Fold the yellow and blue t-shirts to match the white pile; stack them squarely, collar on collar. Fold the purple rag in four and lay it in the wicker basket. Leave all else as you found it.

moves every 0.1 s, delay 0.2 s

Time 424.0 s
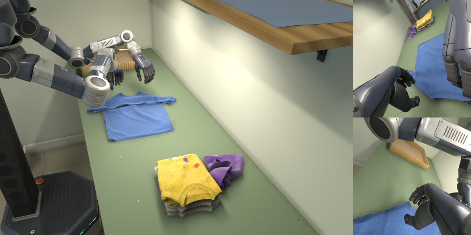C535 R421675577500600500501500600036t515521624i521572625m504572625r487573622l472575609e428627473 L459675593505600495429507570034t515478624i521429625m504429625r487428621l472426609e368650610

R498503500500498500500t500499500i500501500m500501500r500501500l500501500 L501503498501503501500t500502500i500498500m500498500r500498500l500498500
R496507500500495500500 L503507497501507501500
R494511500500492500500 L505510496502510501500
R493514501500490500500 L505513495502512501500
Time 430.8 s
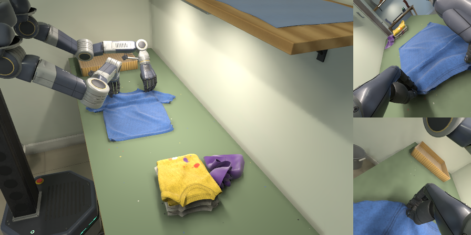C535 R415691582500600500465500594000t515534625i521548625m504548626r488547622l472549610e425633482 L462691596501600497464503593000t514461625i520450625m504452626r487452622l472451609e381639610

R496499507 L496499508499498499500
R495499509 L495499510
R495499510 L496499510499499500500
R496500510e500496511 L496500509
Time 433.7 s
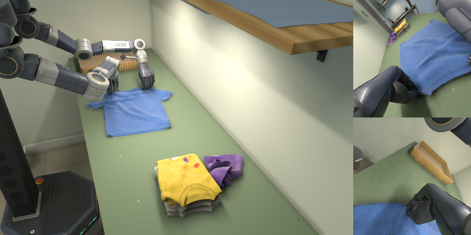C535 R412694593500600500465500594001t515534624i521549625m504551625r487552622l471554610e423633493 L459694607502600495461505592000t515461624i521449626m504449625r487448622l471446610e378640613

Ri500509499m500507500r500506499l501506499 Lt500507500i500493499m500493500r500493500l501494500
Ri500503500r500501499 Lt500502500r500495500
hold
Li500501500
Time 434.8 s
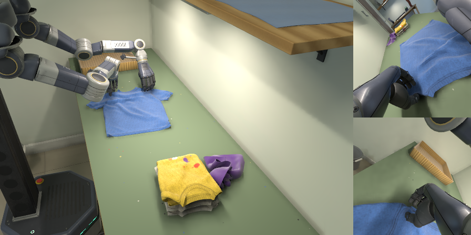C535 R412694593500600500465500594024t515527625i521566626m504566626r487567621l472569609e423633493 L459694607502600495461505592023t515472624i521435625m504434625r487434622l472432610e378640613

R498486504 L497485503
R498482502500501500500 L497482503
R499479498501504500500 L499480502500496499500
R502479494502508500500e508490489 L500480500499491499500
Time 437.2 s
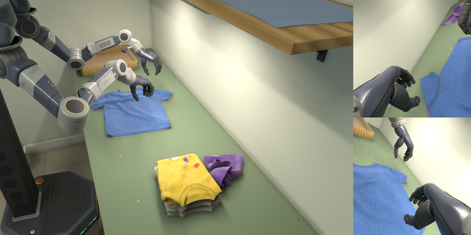C535 R466668536509599510568487572036t515521625i521572626m504572626r487573622l472575609e418629438 L471669603517599497403517520034t515478624i521429625m504428625r487428622l472427610e367652609

R510499491500504500500
L499500499500499500500
L499499500
R499500501
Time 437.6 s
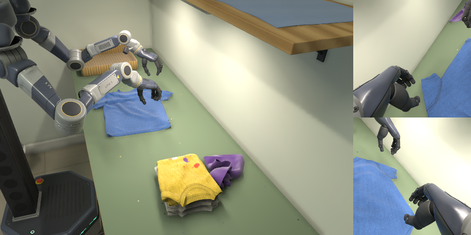C535 R472668532510599509574486566036t515521625i521572626m504572626r487573622l472575609e417630437 L472668602517598498403517514034t515478624i521429625m504428625r487428622l472427610e367653608

hold
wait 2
L499500501
R498499501
hold
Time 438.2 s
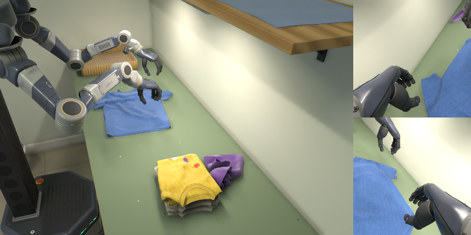C535 R472669532510599509574486566036t515521625i521572626m504572626r487573622l472575609e417630437 L472668602517598498403517514034t515478624i521429625m504428625r487428622l472427610e367653608

hold
hold
R507503497500502500500 L506503497501501500500
R517507494499504501500 L515507494502502501500
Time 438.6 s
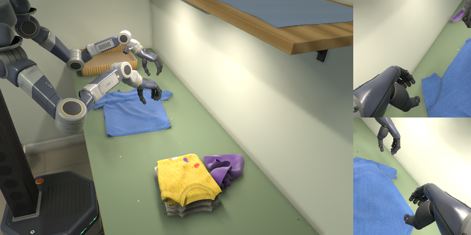C535 R472669532510599509573486566036t515521625i521572626m504572626r487573622l472575609e417630437 L472669602517598498403517514034t515478624i521429625m504428625r487428622l472427610e367653608

R526512492499506502500 L522512491503503502500
R531515491499508502500 L527515490504504502500
R530517491498509502500e507499513 L527516490504504502500
R526517491498510502500e507498513 L524516490504504501500
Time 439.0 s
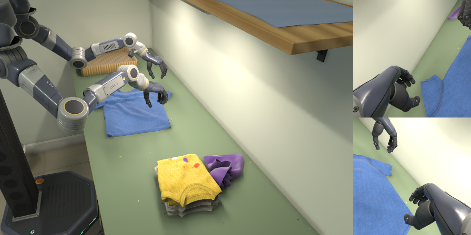C535 R482674529508599507580490560036t515521625i521572626m504572626r487573622l472575609e419630441 L481674599514599501403514519034t515478624i521429625m504428625r487428622l472427610e374648607

R520517492498510501500 L520517492504504501500
R516517493498509501500 L517517493504504501500
R513518494499507502500 L514518494504504502500
R509519494499505502500 L512519495503504503500
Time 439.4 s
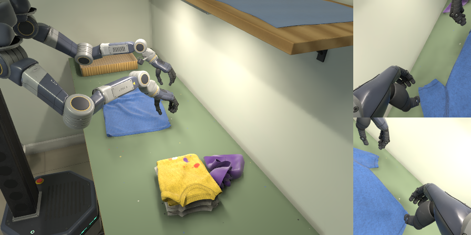C535 R492682525505600503588494548036t515521625i521572626m504572626r487573622l472575609e421630446 L491682595511599506404509526034t515478624i521429625m504428625r487428622l472427610e383641603

R506518495499503502500 L509518496503504503500
R504517497499502502500 L506517497503504502500
R501515499 L503515498501502501500
R499513500e501502505 L500513500500500501500
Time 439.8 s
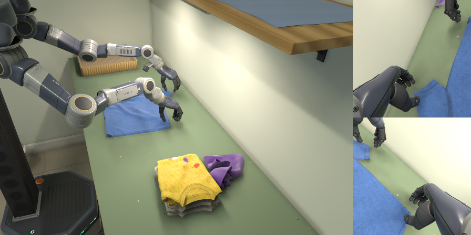C535 R496691523501600501590498543036t515521625i521572626m504572626r487573622l472575609e422633450 L496691594507599511405503532034t515478624i521429625m504428625r487428622l472427610e391635597

R498510500 L498509500501500501500
R499506500 L497505500
L497502500
hold
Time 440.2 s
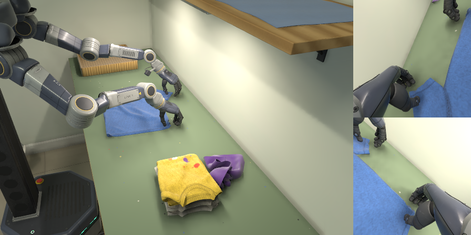C535 R496695523501600501590498543036t515521624i521572626m504572626r487573622l472575609e421634451 L496695594506599511406502533034t515478624i521429625m504428625r487428622l472427610e393633594

hold
hold
Rt500505500i500494500m500495500r500496500l500496500 Lt500496500i500503500m500504500r500504500l500504500
Rt500506500m500494500r500495500 Lt500495500i500504500m500505500r500505500
Ri500493500m500494500r500495500l500495500 Lr500505500l500504500
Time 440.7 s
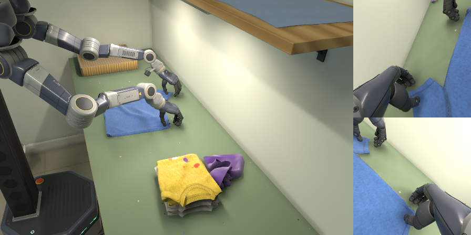C535 R496695523501600501590498543035t515521625i521571626m504571626r487572622l472574609e421634451 L496695594506599512406502533033t515477624i521429625m504429625r487429622l472427610e393633594

Rt500506500i500493500m500494500r500495500l500495500 Lt501495500i500504500m500505500r500505500l500506500
Rt500506500i500493500m500494500r500495500l500495500 Lt501495500i500504500m500505500r500505500l500506500
Rt500506500i500493500m500494500r500495500l500494500 Lt501494500m500505500r500505500l501506500
Rt500507499i500493499m500494499r500495500l501494500 Lt501494499i500504500m500505500r500505500l501507500
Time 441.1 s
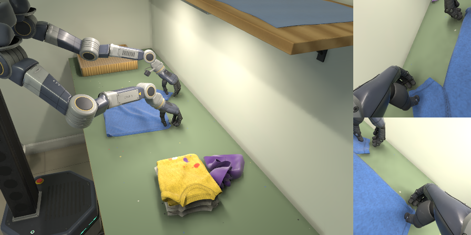C535 R496695523501600501590498543022t515525625i521562626m504563626r487565622l472567609e421634451 L496695594506599512406502533024t514474625i521435625m504436625r487436622l472434610e393633594

Rt500508499i500493499m500494499r500495500l501494500 Lt500493499i500504500m500505500r500505500l500506500
Rt500508499i500494500m500495500r500495500l500494500 Lt500493499m500505500r500505500l500506499
Ri500495500m500496500r500495500l500494500 Li500504500m500505500r500505500l500506499
Rt500506499i500495499m500495500r500495500l500494500 Lt501495500i500504500m500505500r500505500l500506500
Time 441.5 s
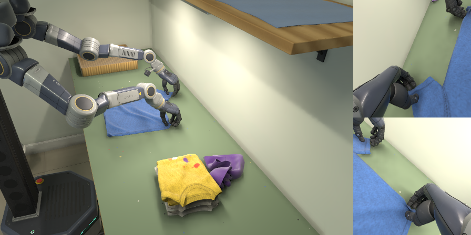C535 R496695523501600501590498543009t515531625i521554626m504556625r487559622l473560610e421634451 L496695594506599512406502533014t514470624i521439625m504442625r487442622l472442609e393633594

Rt500506500i500494499m500495500r500495500l500494500 Lt501495500i500504500m500505500r500505500
Rt500506500m500495500r500495500l500494500 Lt501494500i500504500m500505500r500506500l500505500
Rt500503500m500495500r500495500l500495500 Lt501493500i500504501m500506500r500506500
Rt500507498m500498499r500494500 Lt501492499i500504500m500506499r500505500
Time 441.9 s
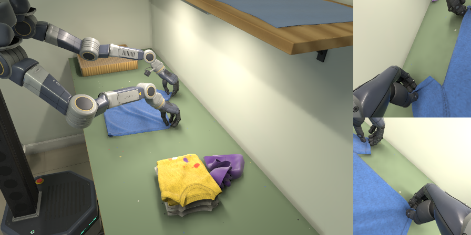C535 R496695523501600501590498543001t515534625i521549625m504550625r487553622l472552610e421634451 L496695594506599512406502533006t514467625i521444625m504447626r487448622l472448609e393633594

Rt501512496i499495498m501498498 Lt501493499i500506499
Rt501516495i499493497m501497498 Lt501497499i500507499
hold
Rm500497499 Lt501495499m501501500
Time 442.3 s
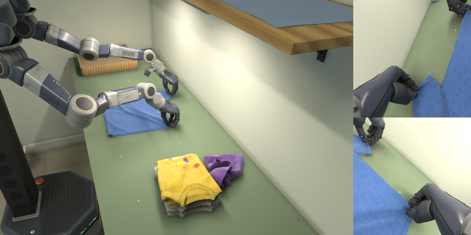C535 R496695523501600501590498543000t515535625i521550625m504549625r487547622l472549610e421634451 L496695594506599512406502533000t514464625i521449625m503451626r487453622l472451609e393633594

Lt501490498i499501499m501502499
Lt502486496i499503498m501504498
Lt502484495i499505498
hold
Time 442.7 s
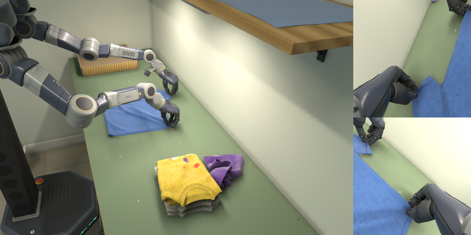C535 R496695523501600501590498543000t515536625i521550625m504549625r487547622l472549610e421634451 L496695594506599512406502533000t514463625i521450625m504451626r487453622l472451609e393633594

hold
R499499500500500499500t501517495i499491497 L498498500499499499500t503483494i499507497m500506497
R498497500501500498500t501517494m500496498 L497495500498498499500t503482494
R497494500501500497500i499490496 L496490500498498498500
R496491499501500497500t502517494 L495485500498498497500
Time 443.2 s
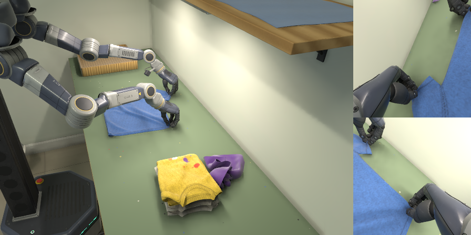C535 R496695523503600502590497543000t515537625i521550626m504549625r487547622l472549610e421634450 L496695594506599510405503531000t514462625i521449625m503451626r487453622l472451609e392634595

R495490499502500496500 L495484500498497497500
R496491499502500496500 L496485500497497497500
R497493499 L497488500498498497500
R498495499501500498500 L497492500498498498500
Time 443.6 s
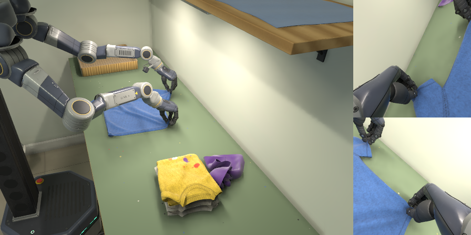C535 R495691522508600504590491542000t515537625i522550626m503549625r487547622l472549610e419635447 L495688594511599507404508527000t514462625i521449625m503451626r487453622l472451609e388638599

L497496500499499499500
R499499500500500500500
hold
L499499500
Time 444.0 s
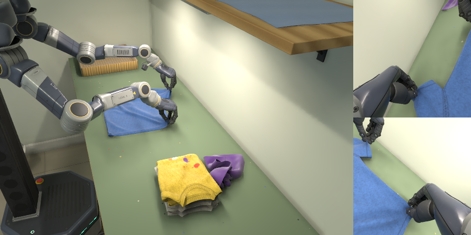C535 R495690522510599505590489542000t515537625i522550626m503549625r487547622l472549610e418636446 L495686594512599506404511526000t514462625i521449625m503451626r487453622l472451609e386640600

hold
hold
R497498500501500499500 L496495499499499499500
R495496499501500497500 L492490498499497497500
R493494498502500495500 L488485497498496496500e485512509
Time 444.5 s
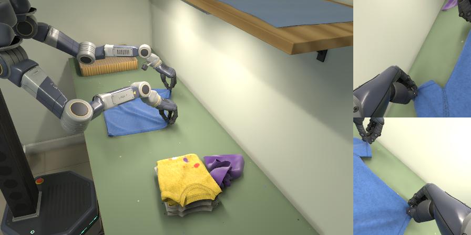C535 R494690522510599505590489542000t515537625i522550626m503549625r487547622l472549610e418636445 L494685593513599506404511525000t514462625i521449625m503451626r487453622l472451609e385640600

R492493497502500495500 L484481497497495495500
R491494497502500495500 L482482497497494494500
R491495497503500494500e490507492 L482484495498494494500
R491495497503500495500 L482486495498495495500
